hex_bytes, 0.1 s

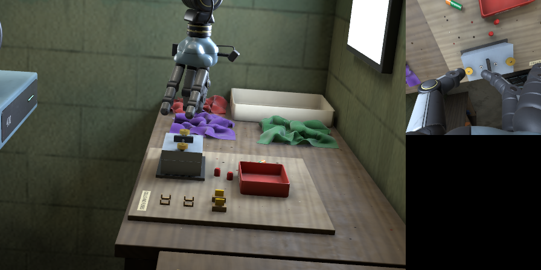R 5 364 1646, 1 100 1, -31 1 -95, 35, tips 0 -30 176, 30 124 158, 0 28 178, -30 125 157. Camera 1326, 2 26 97, 100 -7 0

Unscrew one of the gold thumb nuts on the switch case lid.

7A37E78587F67FFA03C4C800800800800800800800800800800800800
